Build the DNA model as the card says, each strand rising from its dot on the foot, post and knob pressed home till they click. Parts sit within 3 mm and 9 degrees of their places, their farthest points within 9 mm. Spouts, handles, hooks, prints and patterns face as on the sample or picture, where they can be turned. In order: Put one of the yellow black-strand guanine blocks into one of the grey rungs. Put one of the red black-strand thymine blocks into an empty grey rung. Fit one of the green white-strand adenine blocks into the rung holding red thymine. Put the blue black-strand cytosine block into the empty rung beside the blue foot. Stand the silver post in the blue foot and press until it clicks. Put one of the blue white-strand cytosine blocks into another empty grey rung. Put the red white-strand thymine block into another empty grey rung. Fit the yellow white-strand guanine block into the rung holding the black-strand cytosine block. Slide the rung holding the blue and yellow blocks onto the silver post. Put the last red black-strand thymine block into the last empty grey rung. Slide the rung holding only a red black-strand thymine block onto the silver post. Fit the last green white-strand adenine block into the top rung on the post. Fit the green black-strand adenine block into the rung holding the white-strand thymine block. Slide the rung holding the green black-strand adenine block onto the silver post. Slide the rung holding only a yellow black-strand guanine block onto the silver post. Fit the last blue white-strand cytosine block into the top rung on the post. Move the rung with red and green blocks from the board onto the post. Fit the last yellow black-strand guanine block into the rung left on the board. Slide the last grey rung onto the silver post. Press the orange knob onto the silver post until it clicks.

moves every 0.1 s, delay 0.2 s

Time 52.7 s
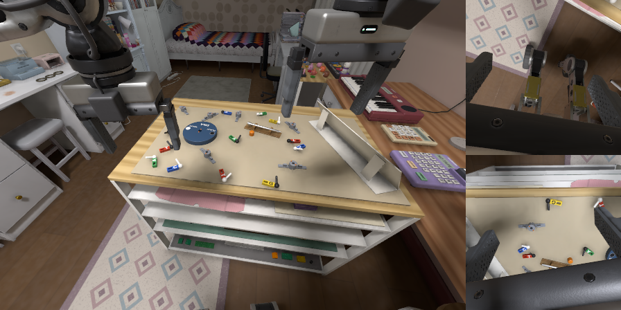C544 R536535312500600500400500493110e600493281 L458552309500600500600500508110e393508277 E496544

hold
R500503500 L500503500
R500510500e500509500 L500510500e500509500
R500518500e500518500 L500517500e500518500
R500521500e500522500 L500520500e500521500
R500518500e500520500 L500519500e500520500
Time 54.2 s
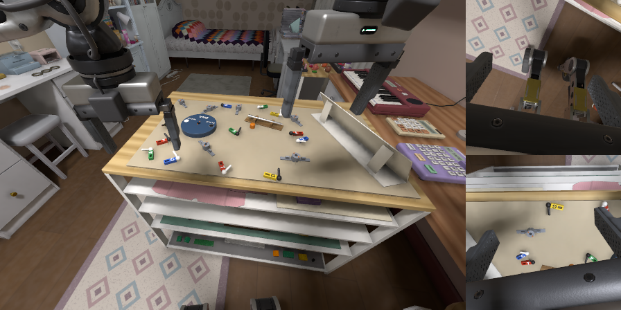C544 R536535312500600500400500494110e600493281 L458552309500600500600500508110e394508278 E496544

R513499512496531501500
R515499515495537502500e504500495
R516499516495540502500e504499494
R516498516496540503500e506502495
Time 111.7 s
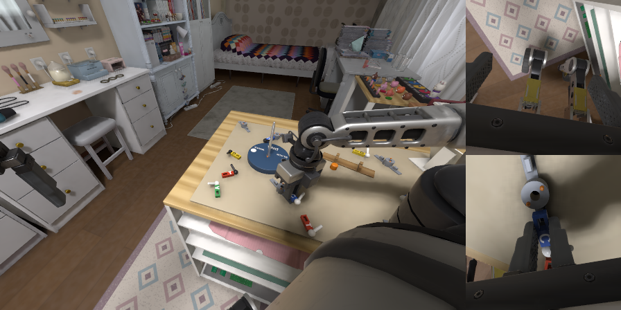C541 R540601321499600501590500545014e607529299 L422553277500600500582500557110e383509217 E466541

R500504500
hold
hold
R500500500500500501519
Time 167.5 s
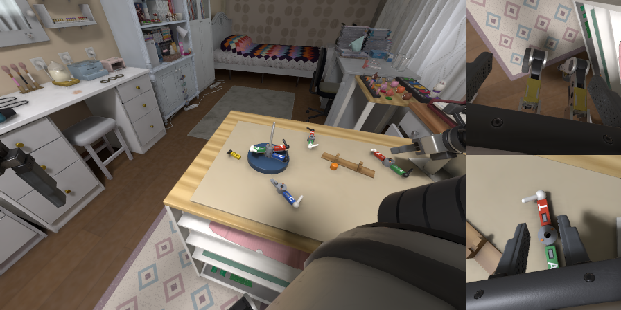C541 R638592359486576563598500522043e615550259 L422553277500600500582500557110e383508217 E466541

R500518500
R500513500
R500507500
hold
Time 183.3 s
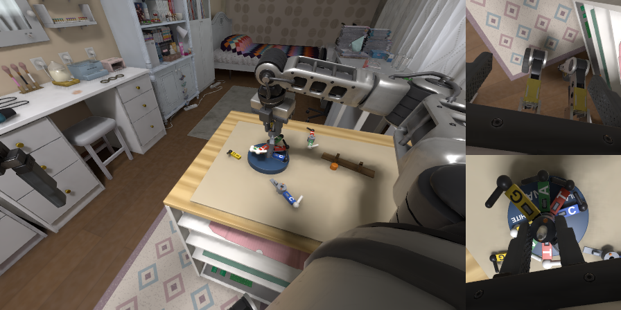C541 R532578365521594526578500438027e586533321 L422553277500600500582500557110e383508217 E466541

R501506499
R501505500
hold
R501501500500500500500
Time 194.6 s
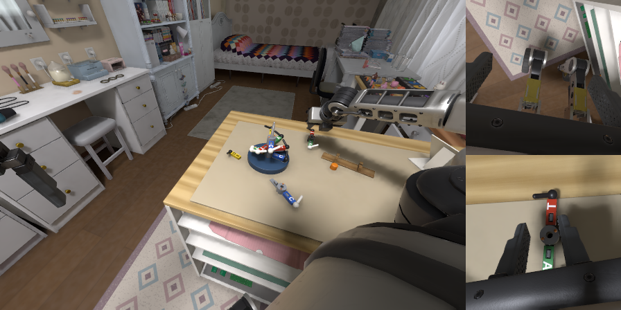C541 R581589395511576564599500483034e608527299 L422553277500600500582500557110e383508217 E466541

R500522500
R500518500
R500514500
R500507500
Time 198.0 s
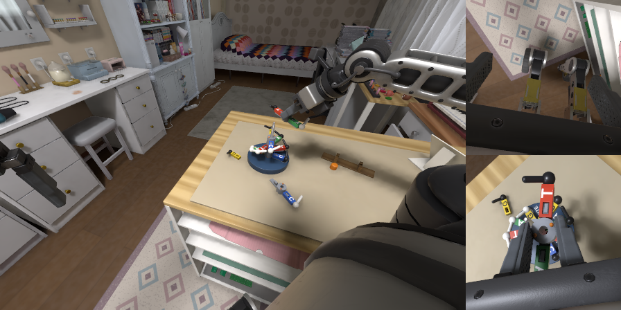C541 R537560365460577550578500563026e612524290 L422553277500600500582500557110e383508217 E466541

R490501501
R494501500
R497502500
R499505500
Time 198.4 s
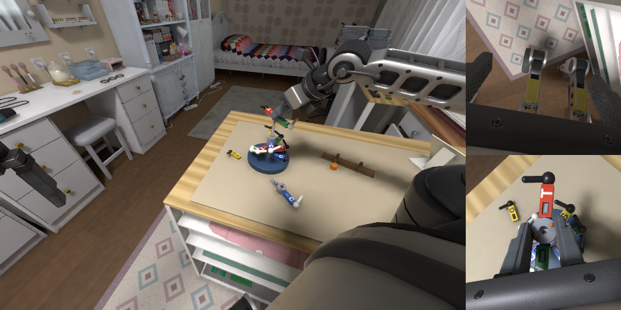C541 R532560366461577550578499563026e610525294 L422553277500600500582500557110e383508217 E466541

R499509500
R500511500
R500514500
R500522500
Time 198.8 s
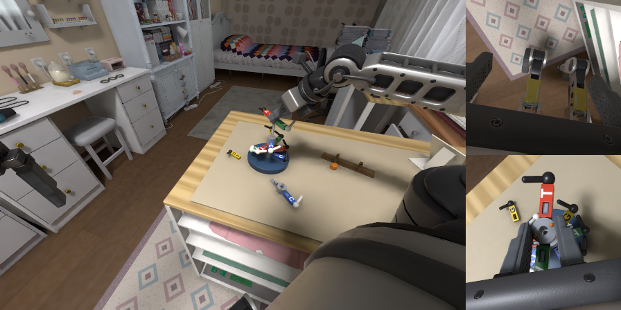C541 R531563366460577551578499563026e610525294 L422553277500600500582500557110e383508217 E466541

R500529500
R500523500
R500512500
R500506500
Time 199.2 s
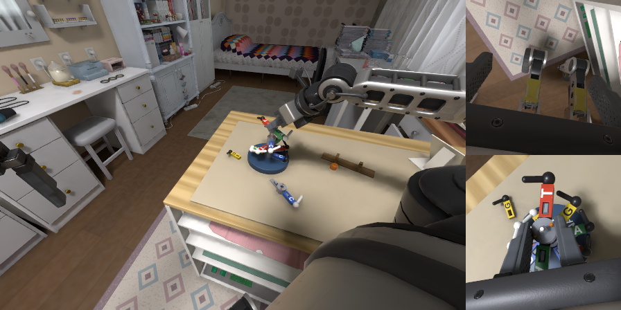C541 R531573366461577550578499563026e610525294 L422553277500600500582500557110e383508217 E466541

R500505500
hold
hold
hold
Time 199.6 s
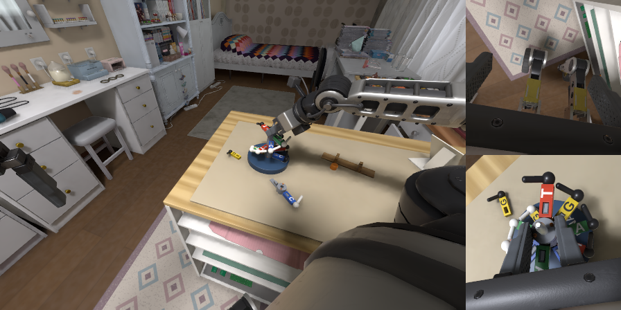C541 R531576366460577551578499563026e610525295 L422553277500600500582500557110e383508217 E466541

R500501501500500499516
hold
R500500500500500500500
hold
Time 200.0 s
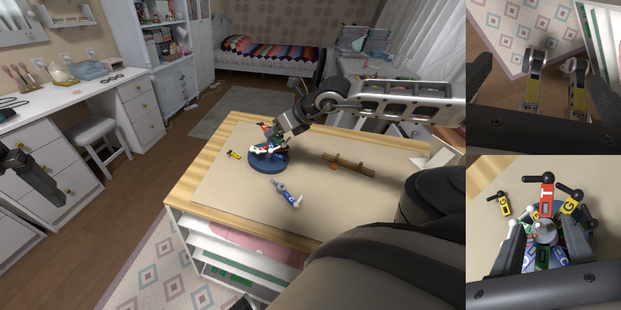C541 R531576366461577551578498562042e609525295 L422553277500600500582500557110e383508217 E466541

R502496497
R505491494e505501491
R510484486
R514480476
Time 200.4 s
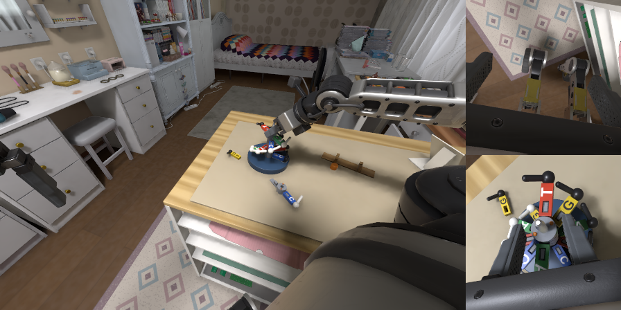C541 R532574365461577551578499562042e611525293 L422553277500600500582500557110e383508217 E466541

R504487469496499497500
R481504466491497493500
R463520477487496489500
R458529496484495486500
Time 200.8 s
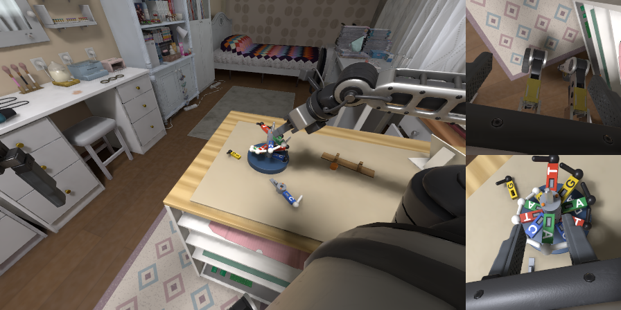C541 R532570352464582545577499564042e612523289 L422553277500600500582500557110e383508217 E465541

R460532514482495484500
R464532525482495483500e438523564
R469528528484495484500e436519550
R474524529486495486500e440514537
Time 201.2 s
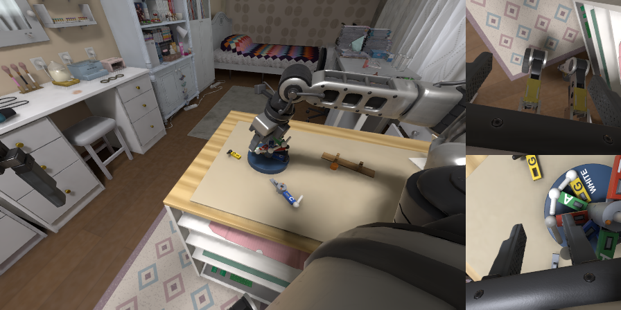C541 R515583356482597519572499570042e591533318 L422553276500600500582500557110e383508217 E466541

R480520524489496489500
R486513518493497492500
R492508511496499496500
R497503505499500499500
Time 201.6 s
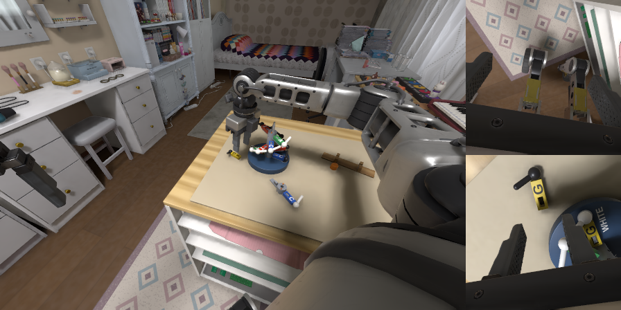C541 R505592366499600501567500574042e569538330 L422553277500600500582500557110e383508217 E466541

hold
hold
R499508500501500500482
R499516499
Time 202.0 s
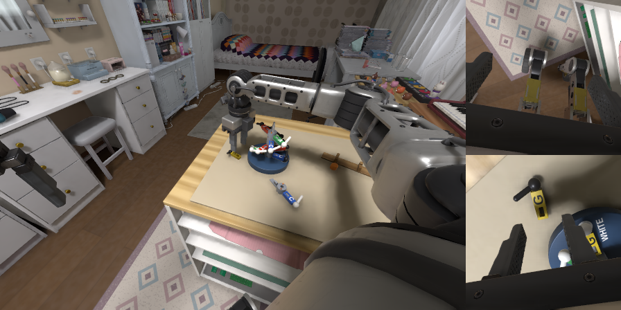C541 R505593368500600500567500574042e566538331 L422553277500600500582500557110e383508217 E466541

R499521499
R500522499
R500519500
R500514500
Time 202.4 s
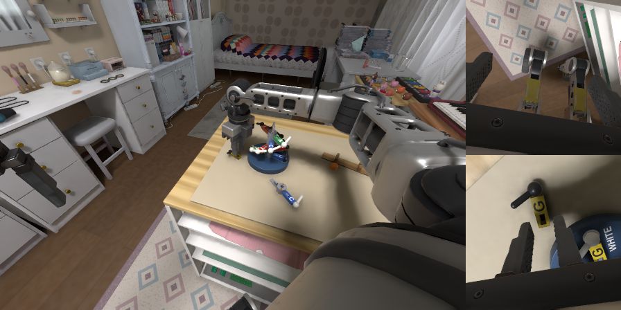C541 R504601367500600500567499574024e566541330 L422553277500600500582500557110e383508217 E466541

R500507500
hold
hold
R500500501500499500485
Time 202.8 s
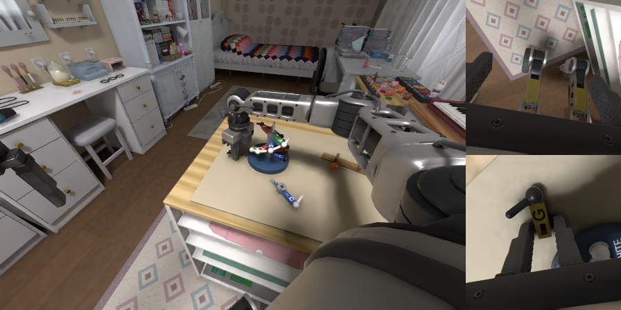C541 R504605367500600500567499574024e566543330 L422553277500600500582500557110e383508217 E466541

hold
R500499500
hold
hold
hold
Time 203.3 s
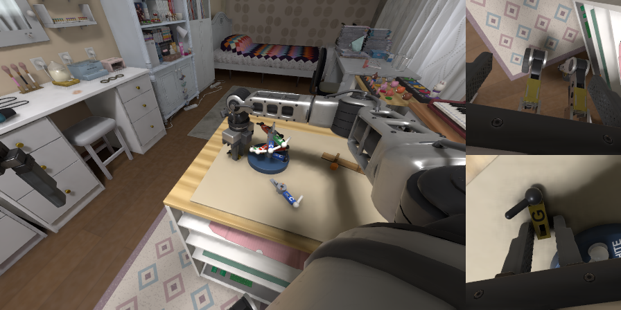C541 R504605367500600500566499575014e566543330 L422553277500600500582500557110e383508217 E466541

R500499500
R500492500
R500484498500501500500
R499476490500503500500
R497473480500505500500
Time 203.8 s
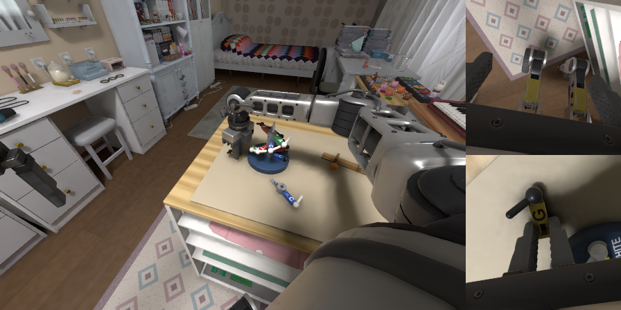C541 R504602367500600501566499575014e566542330 L422553277500600500582500557110e383508217 E466541

R498482464500508500500
R503494452500512500500
R517500452499515500500
R532501458499516501500
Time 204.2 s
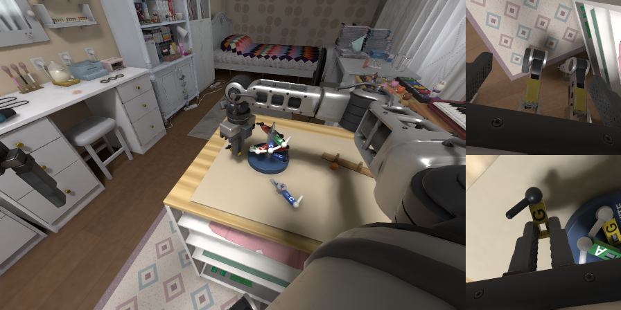C541 R504593355500600501574499568014e572539328 L422553277500600500582500557110e383508217 E466541

R539501469499514501500
R539502480499511500500
R531501489499508500500
R521501494499505500500
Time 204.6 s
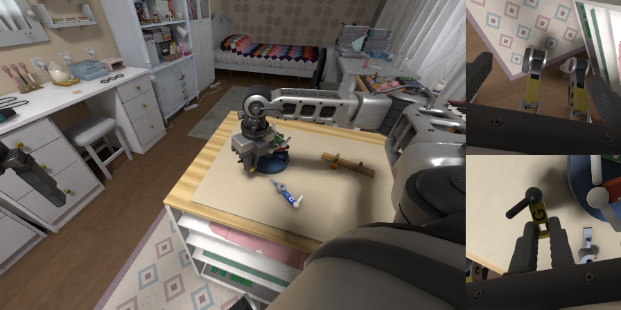C541 R517594339499600501586500550014e589536319 L422553277500600500582500557110e383508217 E466541

R510501497
R503500499
R501500500
hold
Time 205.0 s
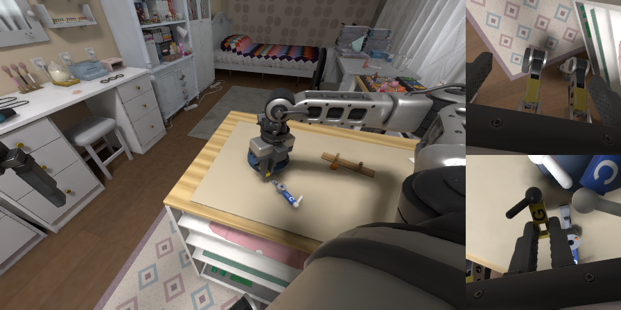C541 R525594337499600500589501545014e594534315 L422553277500600500582500557110e383508217 E466541

R502501500500501500500
R510504499
R517507497500501499500
R518508497
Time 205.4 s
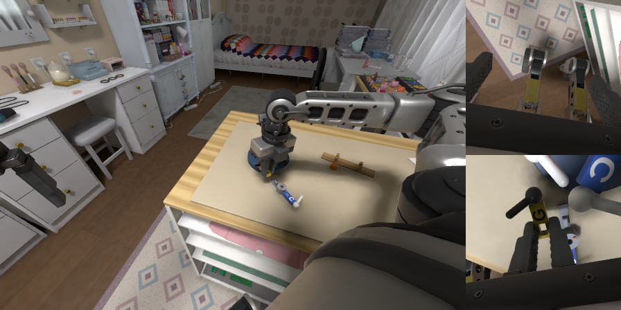C541 R527595336500600500590500544014e596534314 L422553277500600500582500557110e383508217 E466541

R514508498500501500500
R509508499
R505508499
R502509499
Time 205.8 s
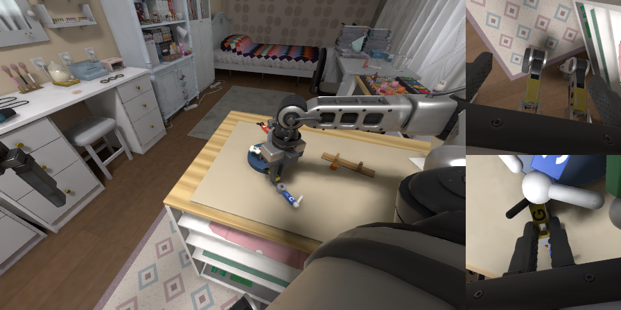C541 R533598335500600500590500543014e600532309 L422553277500600500582500557110e383508217 E466541

R500510500
R499510500
R500509500
R500506500
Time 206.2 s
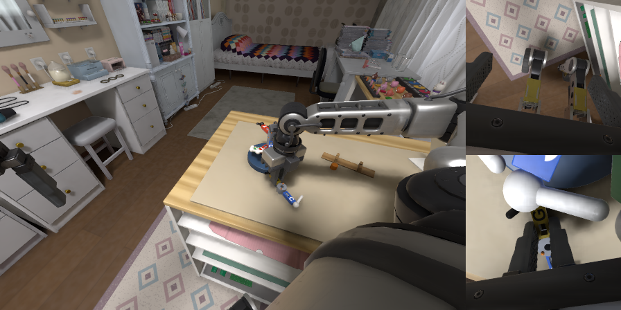C541 R533602335500600500590500543014e599533310 L422553277500600500582500557110e383508217 E466541

hold
hold
hold
R500500500500500500510
hold
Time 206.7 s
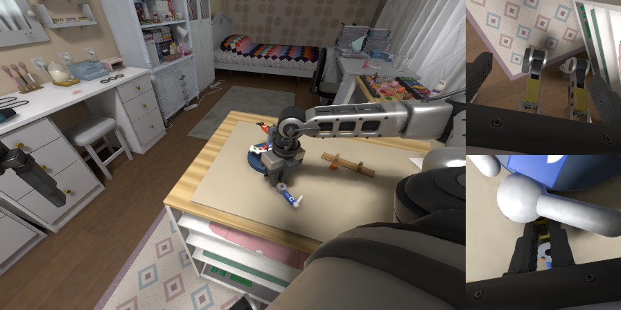C541 R534604335500600500590500543014e599533310 L422553277500600500582500557110e383508217 E466541

hold
hold
R500496500
R500489500
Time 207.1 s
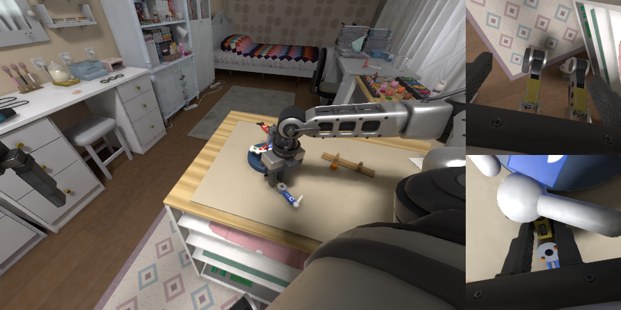C541 R534604335500600500590500543024e599533310 L422553277500600500582500557110e383508217 E466541

R502481497
R505475491
R506476487
R506483486500499500500
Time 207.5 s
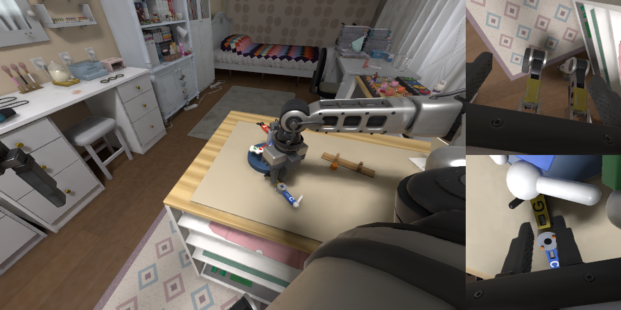C541 R535596333500600501590500543024e601531308 L422553277500600500582500557110e383508217 E466541

R505491490
hold
hold
hold
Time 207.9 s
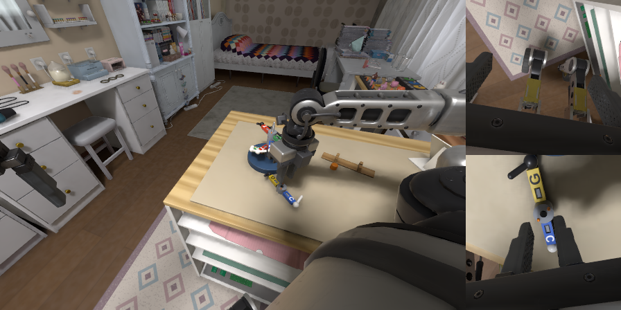C541 R536591329500600501590500544024e604528304 L422553277500600500582500557110e383508217 E466541

R500509500499500500518
R500518500
R500522501
R500522500
R500518499
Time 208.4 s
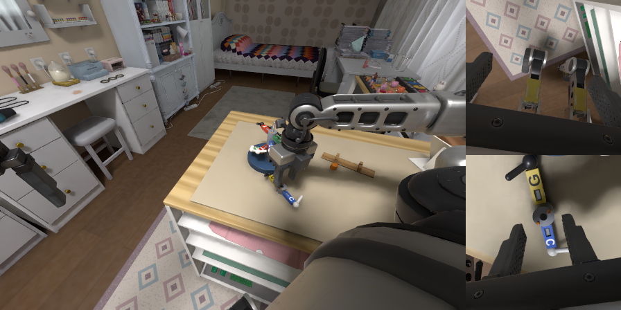C541 R536596329500600500590500544042e603529305 L422553277500600500582500557110e383508217 E466541

R500513500500499500500
R500507500
hold
hold
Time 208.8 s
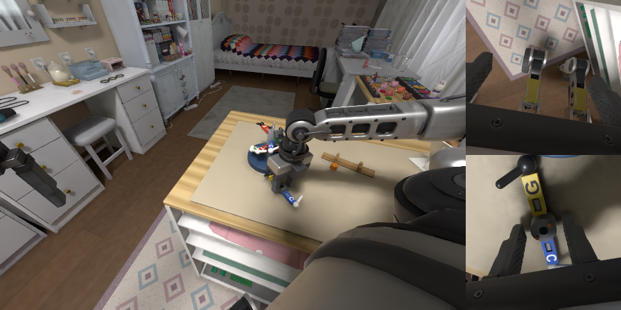C541 R536604329500600500590500544042e602531306 L422553277500600500582500557110e383508217 E466541

R500500500500500500479
hold
hold
hold
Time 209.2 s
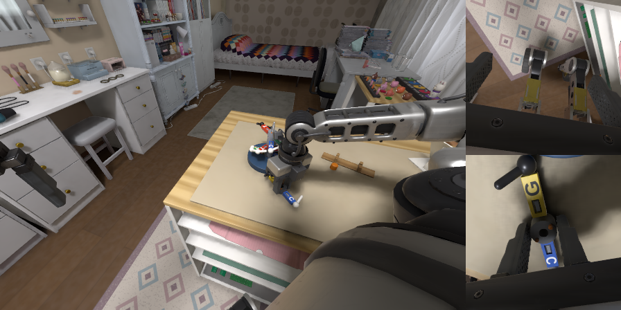C541 R536604329500600500590500544027e602531306 L422553277500600500582500557110e383508217 E466541

R500498500
R500490500500501500493
R500479501500500500504
R500464501500500500500
R500452500
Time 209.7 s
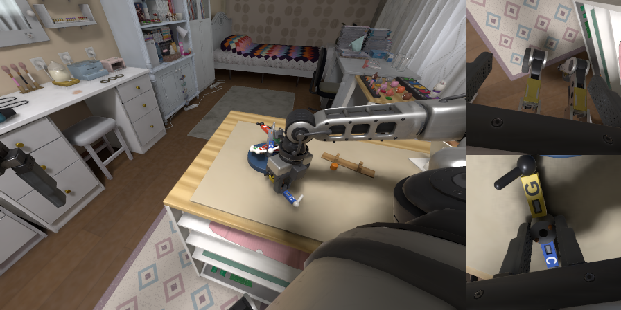C541 R536601329500600500590500544027e603530305 L422553277500600500582500557110e383508217 E466541

R500444504500498500500
R499441511500493500500
R498447526499485500500
R497457541500476499500
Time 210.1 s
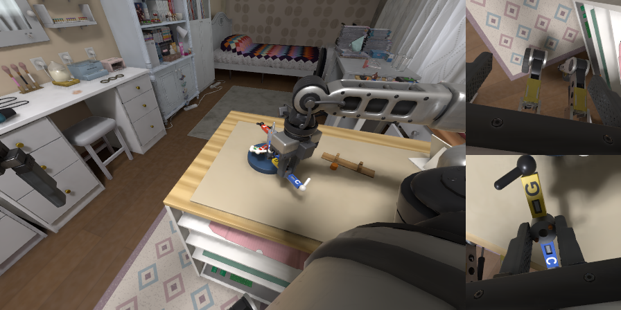C541 R536579331500600500589500546027e603528305 L422553277500600500582500557110e383508217 E466541

R496472551500471500500e475503527 Le500500500
R495485551500470500500e475502524
R497493542501476500500e480501519
R498498529501484500500e486501512
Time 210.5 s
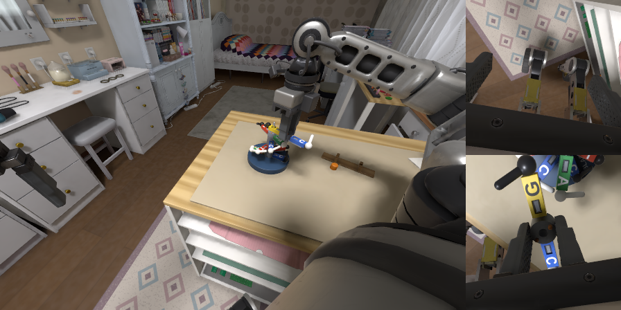C541 R535562349499600499566501575027e593529316 L422553277500600500582500557110e383508217 E466541

R499500515501492500500
hold
hold
hold
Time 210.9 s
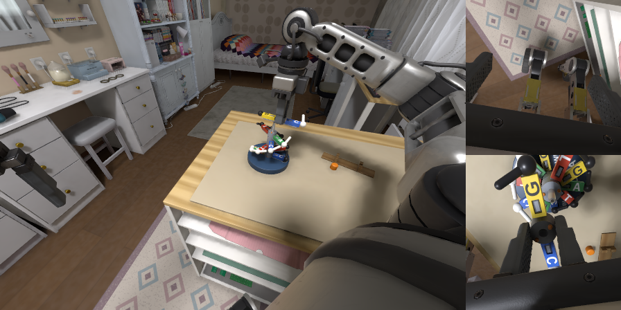C541 R534561359500600500549501587027e589530319 L422553277500600500582500557110e383508217 E466541

R497501506500499499500
R494502512
R494503512
R496502509
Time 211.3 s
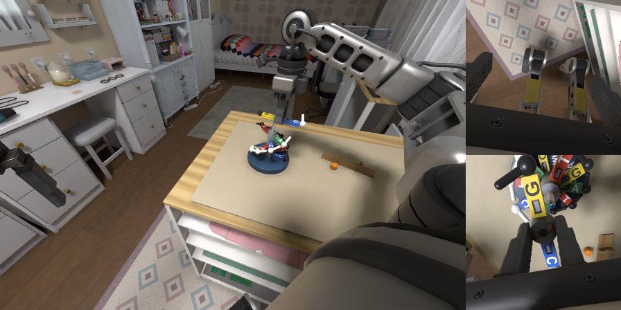C541 R533561361500600500549500587027e587530321 L422553277500600500582500557110e383508217 E466541

R498502505
R499503503
R499506502
R499509501
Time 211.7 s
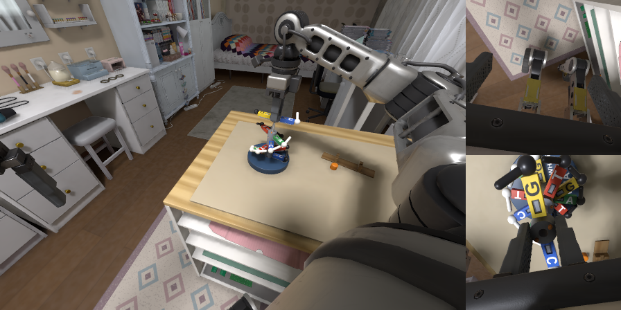C541 R532562365501600500549500587027e585530322 L422553277500600500582500557110e383508217 E466541

R500511500
R501512499
R500512499
R500511500
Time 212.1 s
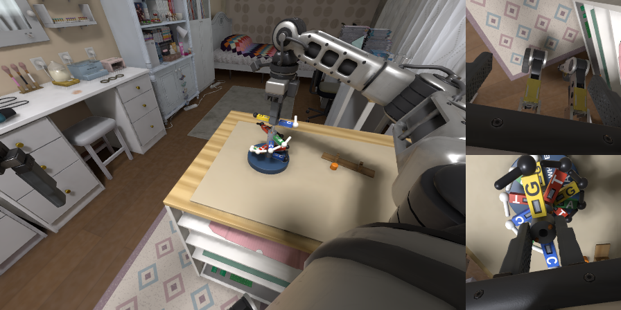C541 R532567365501600500549500587027e586531322 L422553277500600500582500557110e383508217 E466541

R500509500
R500507500
R500506500
R500505500
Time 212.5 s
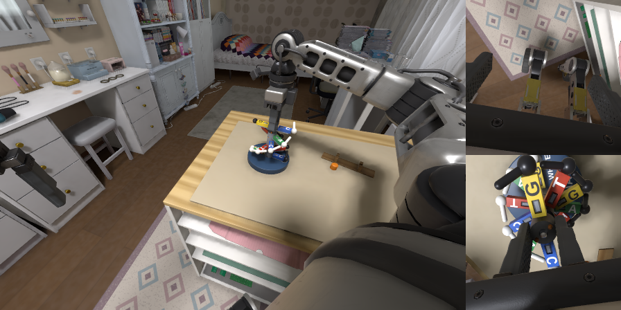C541 R532571365501600500549500587027e587532321 L422553277500600500582500557110e383508217 E466541

hold
hold
R500500500499500500516
hold
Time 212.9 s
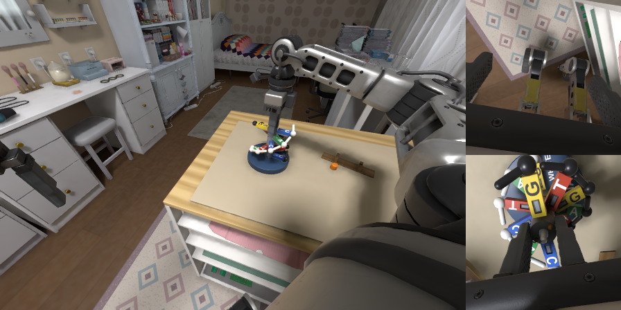C541 R532573365500600500549500587027e587533321 L422553277500600500582500557110e383508217 E466541

hold
hold
R500498500
R500491500
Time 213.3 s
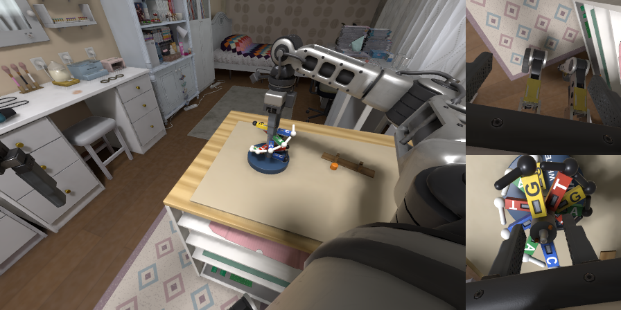C541 R532573365500600499549501587043e587533321 L422553277500600500582500557110e383508217 E466541

R502482500500498500500
R515477498500493500500
R531479494500486500500
R547491491500479500500
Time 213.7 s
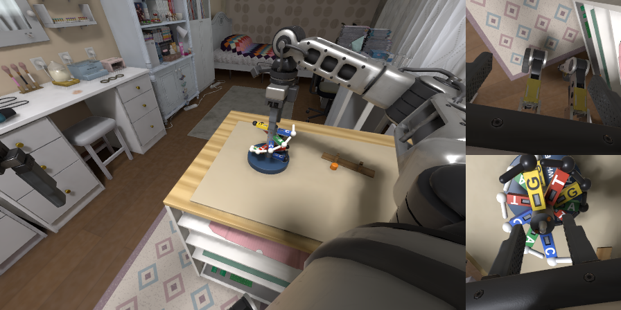C541 R534566364501600499544501590043e588531321 L422553277500600500582500557110e383508217 E466541

R556505489500474500500
R558518489500472500500
R556526489500473500500
R553532489500475500500
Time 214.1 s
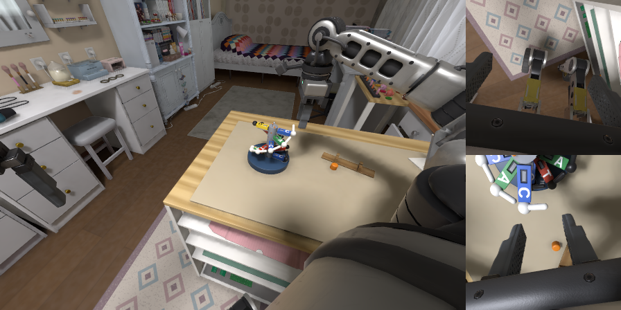C541 R557567360501600500509500600043e602528306 L422553277500600500582500557110e383508217 E466541

R550537490500477500500
R544538491500479500500e513493474
R538536493500482500500e509499481
R528528495500486500500e505498488
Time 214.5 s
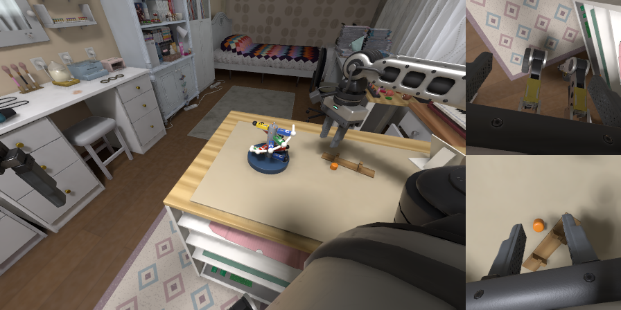C541 R579583355501600500474500597043e611523291 L422553277500600500582500557110e383508217 E466541

R518519496500491500500e502498495
R509509498500496500500
R503502500500499500500
hold
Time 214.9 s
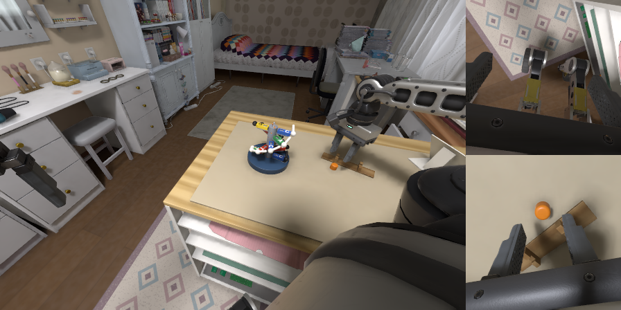C541 R588592354500600500460500592043e613523287 L422553277500600500582500557110e383508217 E466541

hold
hold
hold
R499509499500500500495
R498519499
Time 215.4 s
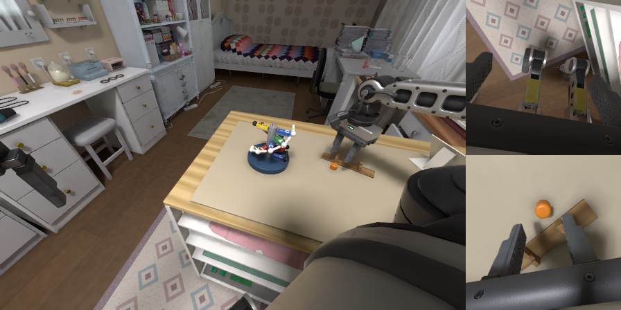C541 R588592354500600500460501592043e613523288 L422553277500600500582500557110e383508217 E466541

R498523500
R499522500
R500518500
R500513500
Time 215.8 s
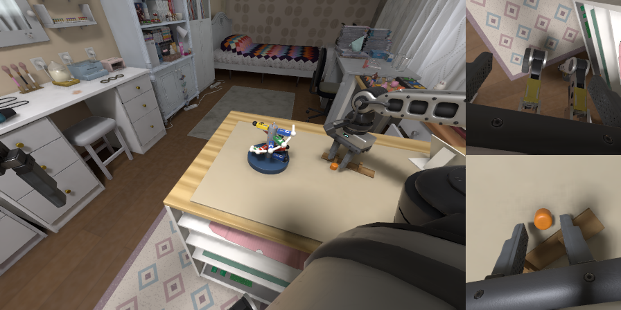C541 R587601353500600499460501592038e612524290 L422553277500600500582500557110e383508217 E466541

R500507500
hold
hold
R500500500500500500472
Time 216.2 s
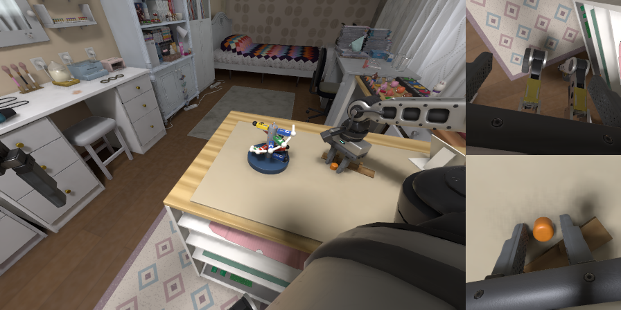C541 R587605353500600500460501592038e611524291 L422553277500600500582500557110e383508217 E466541

hold
hold
hold
R500498500
